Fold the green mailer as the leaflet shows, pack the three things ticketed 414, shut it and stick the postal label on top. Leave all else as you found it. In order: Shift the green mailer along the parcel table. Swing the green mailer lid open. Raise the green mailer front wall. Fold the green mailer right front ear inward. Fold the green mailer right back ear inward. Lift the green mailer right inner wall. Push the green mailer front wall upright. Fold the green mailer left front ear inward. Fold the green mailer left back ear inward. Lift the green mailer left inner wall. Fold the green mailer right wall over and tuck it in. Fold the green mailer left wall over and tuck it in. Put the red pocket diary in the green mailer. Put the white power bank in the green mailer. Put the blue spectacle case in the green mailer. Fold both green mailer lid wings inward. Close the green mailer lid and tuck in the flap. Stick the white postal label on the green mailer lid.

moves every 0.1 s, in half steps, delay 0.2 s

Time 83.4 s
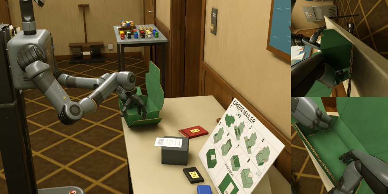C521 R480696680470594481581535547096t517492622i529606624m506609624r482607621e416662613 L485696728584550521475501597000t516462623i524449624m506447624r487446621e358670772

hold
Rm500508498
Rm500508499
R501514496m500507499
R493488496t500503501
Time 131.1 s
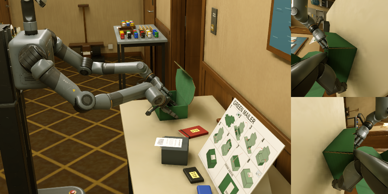C521 R538698689570571508488501599042t517517624i526576625m506576624r485576621e428655627 L530697746570570510487500599042t517482623i526424624m506424625r485424621e408652766

R483420494499502529500 L482420502494498530500
R480430483498504531500 L475430511494496530500
R470446464502512530500 L461444527490490528500
R457454445505518529500 L443456544488482528500
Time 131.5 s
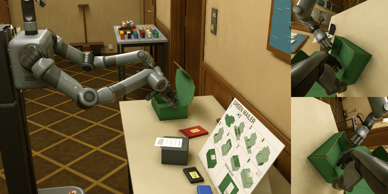C521 R534682688557582507488500599042t517517624i526576625m506576624r485576621e432650626 L527681746557582507486500599042t517482623i526424624m506424625r485424621e411647770

R447462431505522529500 L431462553487478527500
R445462431506522527500 L430462550487478525500e463510534
R443470432506520525500 L428470543486480523500
R440476435507518523500 L427478534487482521500
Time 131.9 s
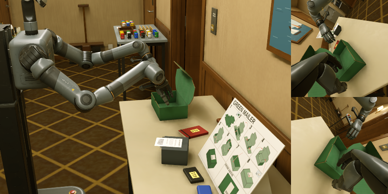C521 R524673676539592503502496600042t517517624i526576625m506576624r485576621e431651618 L514672755539592506473505596042t517482623i526424624m506424625r485424621e407645777

R434482440506516519500 L422482524490486516500
R429488442506512515500 L417486514492488512500
R424490443506510513500 L415490507490488509500
R422492442506510513500e441528467 L415492503490488509500
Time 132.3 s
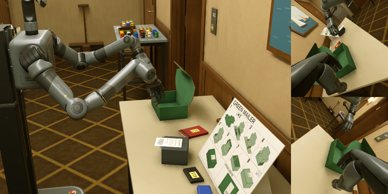C521 R511668663525597504515492598042t517517624i526576625m506576624r485576621e423656609 L497667762526597503461508592042t517482623i526424624m506424625r485424621e397649784

R424492443506510513500 L415494503490490509500
R424494443504510512500 L415494503490490509500
R424492443504510512500 L415494503492490510500
R424492443507510511500 L413494502492488510500
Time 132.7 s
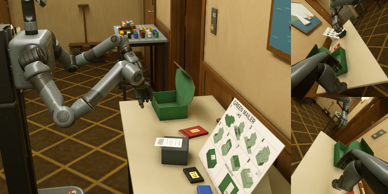C521 R494665650518598507524489597042t517517624i526576625m506576624r485576621e411662601 L479665762519598498453511587042t517482623i526424624m506424625r485424621e381654788

R424492445507510511500 L415492503490488509500
R422494444506510513500e434516484 L415492503490490509500e429518493
R424492443506510513500e434514488 L415494503490490509500
R429492447505508510500e436502478 L421496503493490508500
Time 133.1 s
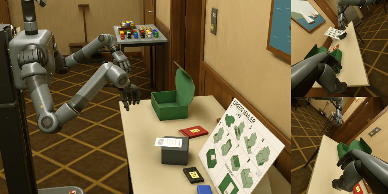C521 R478664638511599510532487594042t517517624i526576625m506576624r485576621e396665595 L460663763513599493444513582042t517482623i526424624m506424625r485424621e365657789

R457496466504504508500e457496477 L451496502496494505500
R485500489 L483498501
hold
hold
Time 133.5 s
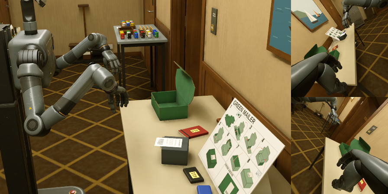C521 R465662629506599513537486592042t517517624i526576625m506576624r485576621e384666591 L446662763510599490439514578042t517482623i526424624m506424625r485424621e352660787

R500502500 L502502501
R496510499e498510499 L498510499e500510500
R498526499e498526499 L498526499e500526500
R502540501e500540500 L500540500e500540500
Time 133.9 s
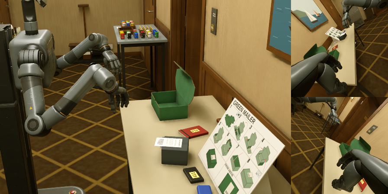C521 R466663630505599513537486592042t517517624i526576625m506576624r485576621e384666591 L447662763509599490439514578042t517482623i526424624m506424625r485424621e352660787

R502546501e500544500 L502544501e500544500
R500540500e500542500 L500540500e502542501
R500526500e503532499 L498528499e502532501
R500510500
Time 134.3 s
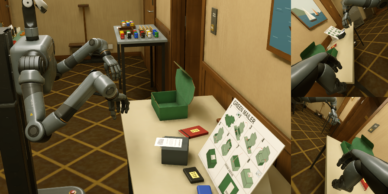C521 R466672630505599513537487592042t517517624i526576625m506576624r485576621e384674591 L447671763509599490439514578042t517482623i526424624m506424625r485424621e352667787

hold
hold
hold
hold
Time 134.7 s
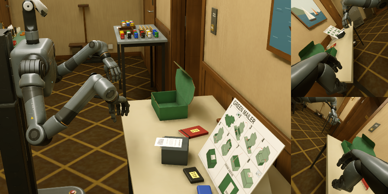C521 R466674630505599513537486592042t517517624i526576625m506576624r485576621e384678590 L446673763509599490439514578042t517482623i526424624m506424625r485424621e352671787

B501500500
B508500500
B521500500
B534500500
L510504501499500502500 B545500499
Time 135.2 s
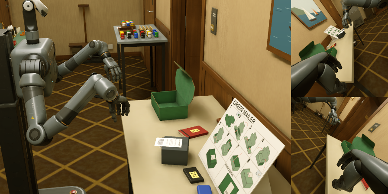C521 R467673630505599513537486592042t517517624i526576625m506576624r485576621e385678591 L448673763510599490439514578042t517482623i526424624m506424625r485424621e353671787

B553500499
B559500499
B563500500
L502502501 B564500500
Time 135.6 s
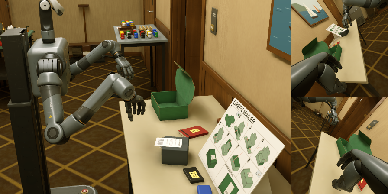C521 R488674633505599513537486592042t517517624i526576625m506576624r485576621e403678593 L469673766509599489439514578042t517482623i526424624m506424625r485424621e371671790

B563500500
B558500499
B550500500
B540500500
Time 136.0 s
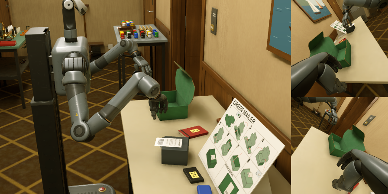C521 R515674636505599513537487592042t517517624i526576625m506576624r485576621e430678597 L496674770509599489439514578042t517482623i526424624m506424625r485424621e398671793

B529500500
B516500500
hold
hold
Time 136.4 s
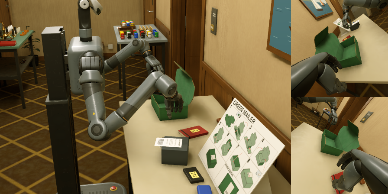C521 R531674638504599513537487592042t517517624i526576625m506576624r485576621e448678599 L512674772509599489439514578042t517482623i526424624m506424625r485424621e416671796

hold
hold
hold
hold
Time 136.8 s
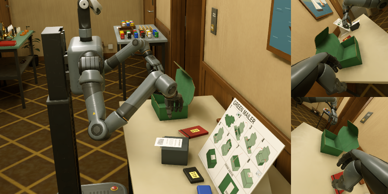C521 R530673638505599513537486592042t517517624i526576625m506576624r485576621e449678599 L511673772509599490439514578042t517482623i526424624m506424625r485424621e418671796

hold
hold
hold
hold
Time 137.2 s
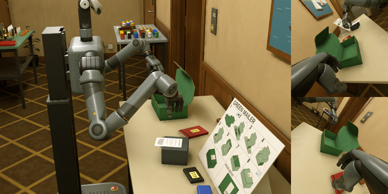C521 R531674638505599513537486592042t517517624i526576625m506576624r485576621e449678599 L512673772509599489439514578042t517482623i526424624m506424625r485424621e418671796

R517504506498484499500t500496500i500505500m500504500r500504500e525486487
R535508510496468501500t500490500i501510500m500510500r499510500e551466469
R545512511496464501500t500486500i501514500m500515500r499514500e564462473
R545512511496462501500t500483500i502516500m500517500r499516500e566468486
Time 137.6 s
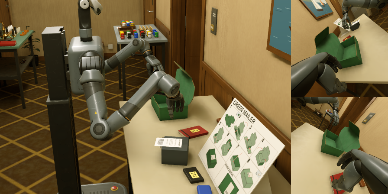C521 R533674639504599512530487595046t517515624i526578625m506578625r485579621e451677598 L512673772509599489439514578042t517482623i526424624m506424625r485424621e418671796

R542510514494462498500t501484500i502517500m500517500r498517499e565460484
R542510514494462498500t500484498i501512499m500516500r499513500e564454486
R540510511496464499500i501507499r499508500e563450488
R540512511496464499500i500504499r500505500e565452496
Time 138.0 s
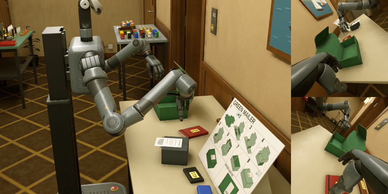C521 R543677642501600508502492600089t517494624i529601625m506600625r483599621e465668594 L512673772509599489439514578042t517482623i526424624m506424625r485424621e418671796

R540514512496464499500e563452502
R539516511494464500500e561454512
R533522509494466500500r500501500e553462518
R528528510496470499500e544468519
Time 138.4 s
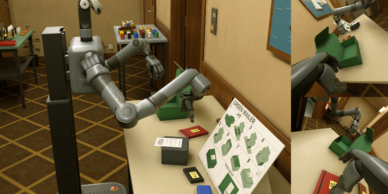C521 R551680644499600505474495596096t516487622i529604624m506607625r482606621e479657593 L512673772509599490439514578042t517482623i526424624m506424625r485424621e418671796

R521540507498482499500e527486515
R513550504
R506562502
R502562501
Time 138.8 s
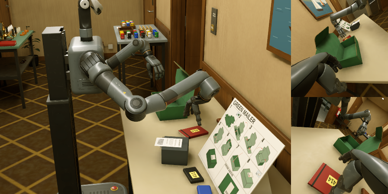C521 R557687646498600502457497590096t516487622i529604624m506607625r482607621e489651596 L512674772509599489439514578042t517482623i526424624m506424625r485424621e418671796

R498542499
R498516499
hold
R500498500
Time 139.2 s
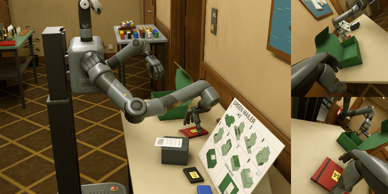C521 R557698646498600502457497590096t516487622i529604624m506607625r482607621e488654599 L512673772509599490439514578042t517482623i526424624m506424625r485424621e418671796

hold
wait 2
R498498499
hold
hold
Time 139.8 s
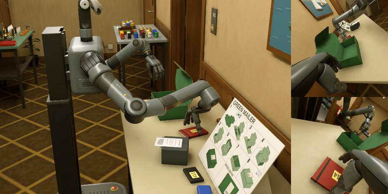C521 R557698646499600502457497590096t516487622i529604624m506607625r482607621e488654599 L512673772509599489439514578042t517482623i526424624m506424625r485424621e418671796

hold
R503512499500498500500
R503524497
R503526497
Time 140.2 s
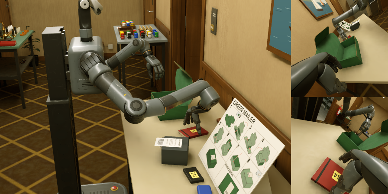C521 R557698646499600502457498590096t516487622i529604624m506607625r482607621e488654598 L512673772509599489439514578042t517482623i526424624m506424625r485424621e418671796

R501522498
R500512500
R499504502
hold
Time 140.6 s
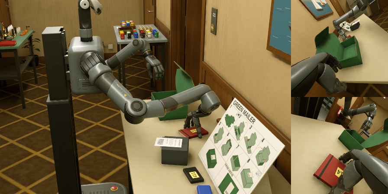C521 R558703646498600502457497590096t516487622i529604624m506607625r482607621e488655600 L512673772509599489439514578042t517482623i526424624m506424625r485424621e418671796

Rt501503501i500498501m500497500r500497500
Rt500505502i500495501m500495500r500495500
Rt500504501
Rt500504501i500495500m500495500r500496500
Rt500506501m500494500r500496500
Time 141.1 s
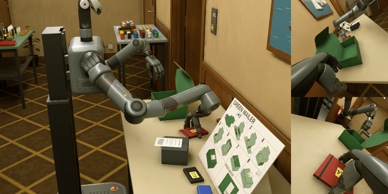C521 R558703646499600502457497590096t517489622i529602625m506605624r482604621e488656600 L512673772509599489439514578042t517482623i526424624m506424625r485424621e418671796

Ri500496499m500494500r500496500
Ri500496500m500494501r500496500
Rt500502501i500501500m500494501r500496500
Rt500498500i500501500r500496500
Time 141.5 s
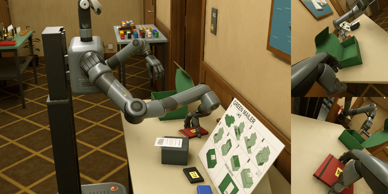C521 R558703646499600502457497590089t517493623i528596625m506600624r483599621e488656600 L512673772509599489439514578042t517482623i526424624m506424625r485424621e418671796

Rm500495500r500496500
Rm500495500r500496500
Rm500495500r500496500
Rm500495500r500496500
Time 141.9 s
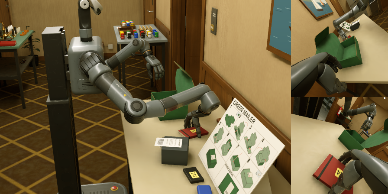C521 R558703646499600502457497590088t516492623i528596625m506597625r483594621e488656600 L512673772509599489439514578042t517482623i526424624m506424625r485424621e418671796

Rm500495500r500496500
Rm500495500r500501500
Rm500495500
Rm500495500r500501500
Rt500506502i500497501m500499501
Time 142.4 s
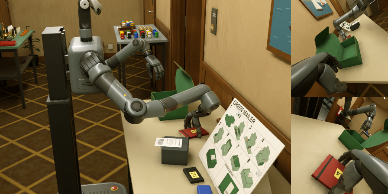C521 R558703646499600502457497590087t517491623i528596624m506592624r483591621e488656600 L512673772509599489439514578042t517482623i526424624m506424625r485424621e418671796

Rt500515503i499493501m500497500r500499500
Rt501522503i499489501m500495500r500498500
R500502500t501523503i499490501m500492500r500497500
R500494500
R500484500t500520502
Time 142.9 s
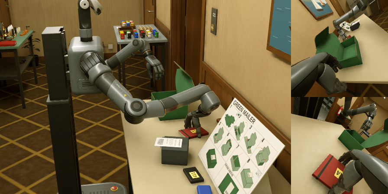C521 R558703646499600502457497590081t517494624i528593625m506592624r483591621e488656600 L512673772509599489439514578042t517482623i526424624m506424625r485424621e418671796

R500478500i499490500m500491499r500496500
R500476500
R500484500
hold
